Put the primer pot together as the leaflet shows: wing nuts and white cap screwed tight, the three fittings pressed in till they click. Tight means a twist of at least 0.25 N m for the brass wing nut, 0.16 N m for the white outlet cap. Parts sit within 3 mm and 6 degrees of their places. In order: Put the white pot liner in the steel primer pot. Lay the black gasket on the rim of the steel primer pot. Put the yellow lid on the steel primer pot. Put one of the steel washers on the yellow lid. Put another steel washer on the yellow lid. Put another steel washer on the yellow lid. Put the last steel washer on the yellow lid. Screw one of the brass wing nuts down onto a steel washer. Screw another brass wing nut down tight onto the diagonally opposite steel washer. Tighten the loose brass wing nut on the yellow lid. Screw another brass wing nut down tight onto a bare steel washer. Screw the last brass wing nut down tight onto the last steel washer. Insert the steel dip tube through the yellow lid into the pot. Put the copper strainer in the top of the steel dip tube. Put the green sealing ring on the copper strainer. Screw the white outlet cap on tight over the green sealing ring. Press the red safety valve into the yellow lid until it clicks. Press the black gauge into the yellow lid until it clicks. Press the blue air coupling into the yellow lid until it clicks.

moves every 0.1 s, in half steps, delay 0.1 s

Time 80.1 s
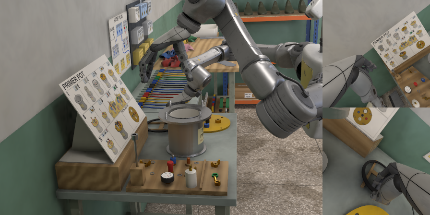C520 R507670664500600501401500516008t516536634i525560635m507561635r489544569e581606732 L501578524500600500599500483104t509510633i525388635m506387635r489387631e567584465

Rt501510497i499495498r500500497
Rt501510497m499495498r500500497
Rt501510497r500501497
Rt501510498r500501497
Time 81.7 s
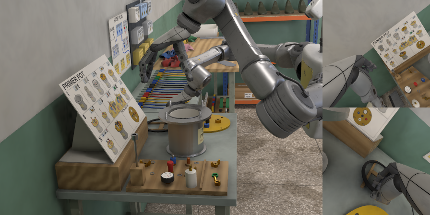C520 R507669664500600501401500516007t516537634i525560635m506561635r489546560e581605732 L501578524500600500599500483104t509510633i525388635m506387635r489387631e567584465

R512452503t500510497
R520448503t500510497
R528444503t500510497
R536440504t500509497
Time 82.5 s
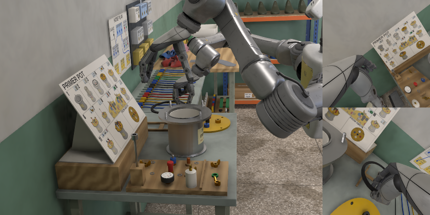C520 R517647665499600501401499516007t516537634i526560635m507561635r489546560e587593736 L501578524500600500599500483104t509510633i525388635m506387635r489387631e567584465

R523454483t500513496
R521452475t500513496
R520450469t500513496
R516448463t500513496
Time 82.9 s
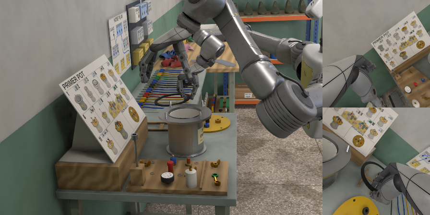C520 R521637661499600500401499516007t516538634i526560636m507561636r489546560e587587735 L501578524500600500599500483104t509510633i525388635m506387635r489387631e567584465

R514446457t500513496
R513446451t500513496
R513450447t500513496
R511454445t500513496
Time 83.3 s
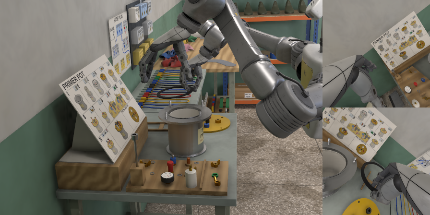C520 R524626652499600501401499516007t516538634i526560636m507561636r489546560e581581729 L501578524500600500599500483104t509510633i525388635m506387635r489387631e567584465

R511460445t500513496
R511468447t500513496
R511474447t500513496
R511480445t500513496
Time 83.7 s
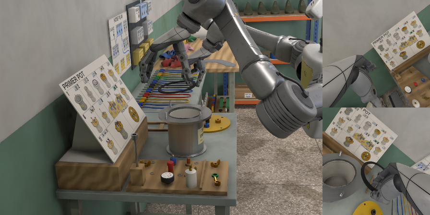C520 R526618640500600501401500516007t516538634i526560636m507561636r489546560e573576720 L501578524500600500599500483104t509510633i525388635m506387635r489387631e567584465

R513486445t500513496
R513494443t500513496
R513498443t500513496
R513504443t501513496
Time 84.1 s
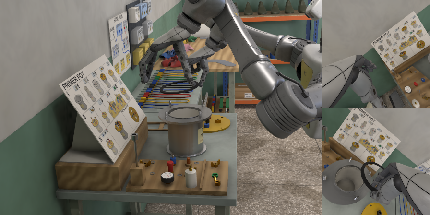C520 R528615628500600501401500516007t516538634i526560636m507561636r489546560e566572709 L501578524500600500599500483104t509510633i525388635m506387635r489387631e567584465

R513510443t501513496
R511516447t501513496
R511518452t501513496e481490453
R510522460t501513496e488480461
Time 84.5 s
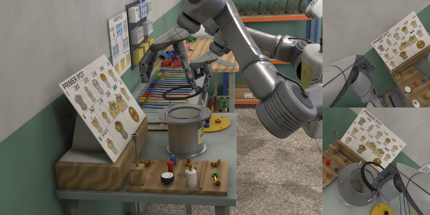C520 R530617615500600501401500516007t516538634i526560636m507561636r489546560e559571698 L501578524500600500599500483104t509510633i525388635m506387635r489387631e567584465

R510526468t501513496e488492467
R507530476t501513496
R507534482t501513496
R505532490t501513496
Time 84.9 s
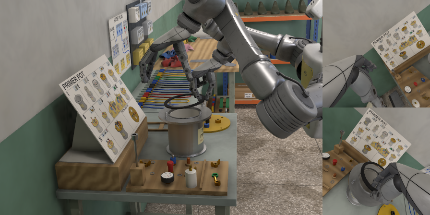C520 R532623608500600501401500516007t516538634i526560636m507561636r489546560e556569690 L501578523500600500599500483104t509510633i525388635m506387635r489387631e567584465

R504526496t501513496
R504514500t501513496
Rt501513496
Rt501513496
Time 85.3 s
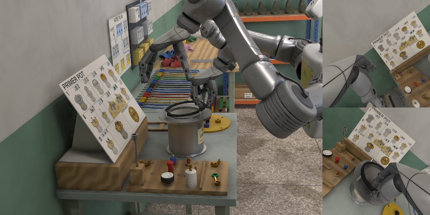C520 R532629606500600501401500516007t516538634i526560636m507561636r489546560e555572688 L501578524500600500599500483104t509510633i525388635m506387635r489387631e567584465

Rt501513496
R502500502t501513496
R498504506500500506500t501513496
R496508508502500508500t501513496
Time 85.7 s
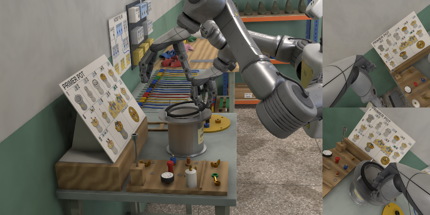C520 R532630606499600501401499516007t516538634i526560636m507561636r489546560e555573688 L501578524500600500599500483104t509510633i525388635m506387635r489387631e567584465

R500512508502500506500t501513496
R502514506500500504500t501513496
R504510502t501513496
R506504502t501513496
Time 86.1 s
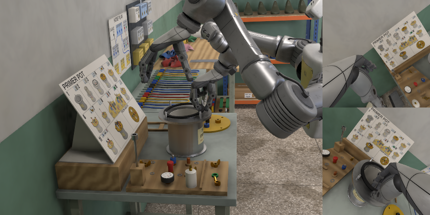C520 R531632607495600501401495516007t516538634i526560636m507561636r489546560e555574689 L501578524500600500599500483104t509510633i525388635m506387635r489387631e567584465

R506500500t501513496i498492497
R506500500t501513496
Rt501512496m499492496
Rt501509497i499494498m499494497
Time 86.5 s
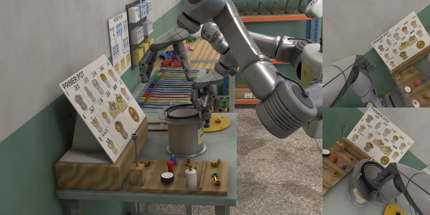C520 R532633607495600501401495516007t516538634i526560636m507562636r489546560e554574689 L501578524500600500599500483104t509510633i525388635m506387635r489387631e567584465

Rt500503499i500498499m500498499
Rt500499500i500501500m501500500
Rm500501500
R504498502t500499500i500501500
Ri500501500m500501500
Rt500497500i500503500m500503500
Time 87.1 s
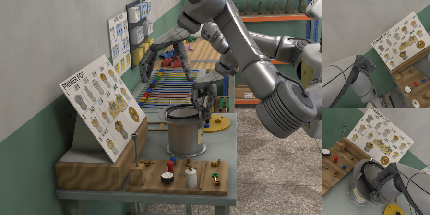C520 R532633607495600501401495516010t516536634i526562636m507563636r489546560e554574689 L501578524500600500599500483104t509510633i525388635m506387635r489387631e567584465

Rt499494500i500508500m500509500r500499503
Rt499494500i500508500m500507500r500498506
Rr500497507
Rr500498507
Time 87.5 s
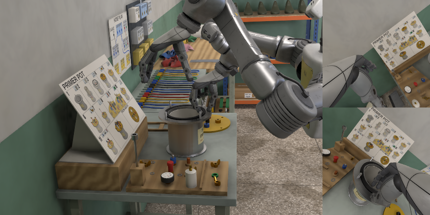C520 R532633607495600501401495516022t515531634i526569636m507570636r489545563e554574689 L501578524500600500599500483104t509510633i525388635m506387635r489387631e567584465

hold
Rr500500503
hold
hold
Rr500500501
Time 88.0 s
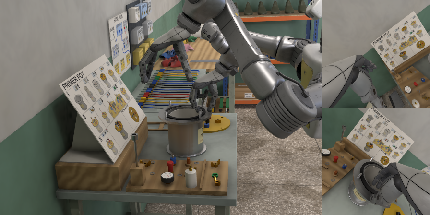C520 R532633607495600501401495516025t515529634i526571636m507571636r489543571e554574689 L501578524500600500599500483104t509510633i525388635m506387635r489387631e567584465

Rt500500501
hold
R504500502
hold
Rt500499500
hold
R502500502t500498500
R502492502
R502482502
R502466502t500500499
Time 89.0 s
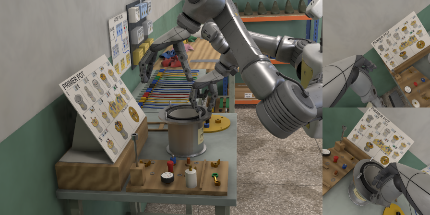C520 R532632607495600501401495516025t515529634i526571636m507571636r489543571e554574689 L501578524500600500599500483104t509510633i525388635m506387635r489387631e567584465

R504458502t500501500
R504462502t500502500
R502474500
R502486500
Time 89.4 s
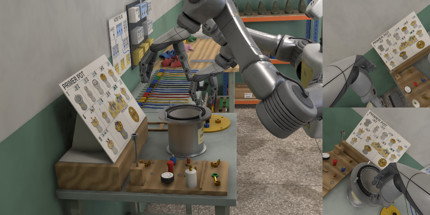C520 R532625607495600501401495516025t515530634i526571636m507571636r489543571e556569689 L501578524500600500599500483104t509510633i525388635m506387635r489387631e567584465

hold
hold
hold
R502490506t500497500i500503500m499503500
R501480510t499494500i500506500m499506500
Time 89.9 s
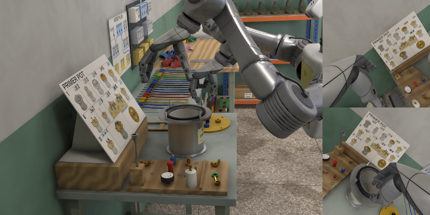C520 R532623607495600501401495516024t515531634i526571636m507571636r489543571e556569689 L501578524500600500599500483104t509510633i525388635m506387635r489387631e567584465

R503478516t498491500i500509500m500509500
R503482524t499492500i500508500m500508500
R500486532
R500492538500500498500
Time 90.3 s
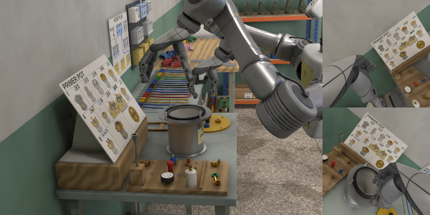C520 R532620610495600501401495516041t514523634i526579636m507580636r489543571e558567693 L501578524500600500599500483104t509510633i525388635m506387635r489387631e567584465

R500498544
R499502550500500498500t500499500
R499508554500500498500
R499512556500500498500
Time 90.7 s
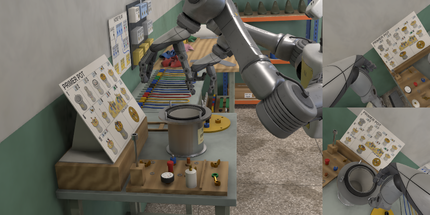C520 R531619619496600501401496516045t514521634i526581636m507582636r489543571e563568702 L501578524500600500599500483104t509510633i525388635m506387635r489387631e567584465

R497520560500500498500
R497528564500500498500
R496536570498500498500
R496542574
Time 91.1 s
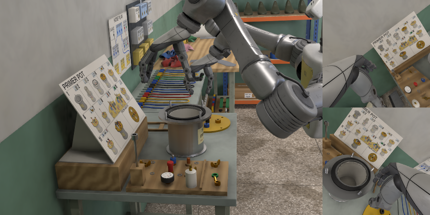C520 R530624632498600501401498515045t514520634i526581636m507582636r489543571e569572714 L501578524500600500599500483104t509510633i525388635m506387635r489387631e567584465

R498544572500500498500
R500542566
R507538558
R511536555
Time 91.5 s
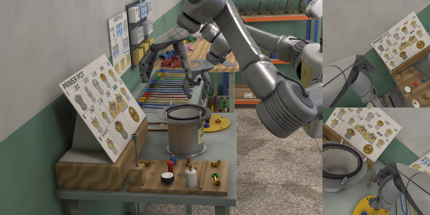C520 R529633647499600500401499515045t514520634i526581636m507582636r489543571e579579727 L501578524500600500599500483104t509510633i525388635m506387635r489387631e567584465

R515534551
R519534547500500498500
R524532543
R528532542
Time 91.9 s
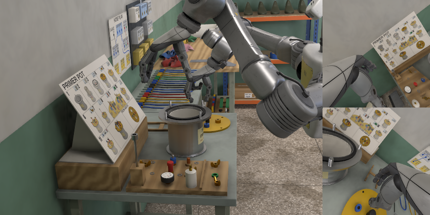C520 R532641657500600500401500515045t514520634i526581636m507582636r489543571e588583735 L501578524500600500599500483104t509510633i525388635m506387635r489387631e567584465

R532534540
R534538538
R528536534
R521532525
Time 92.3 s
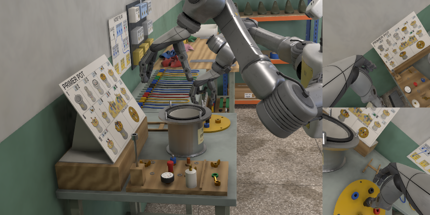C520 R538649666500600500401500515045t514520634i526581636m507582636r489543571e598586742 L501578524500600500599500483104t509510633i525388635m506387635r489387631e567584465

R513530515
R508526508
R506514504
hold
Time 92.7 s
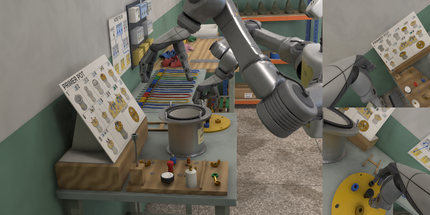C520 R541656670500600500401500515045t514520634i526581636m507582636r489543571e603588744 L501578524500600500599500483104t509510633i525388635m506387635r489387631e567584465

hold
hold
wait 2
R500500498
hold
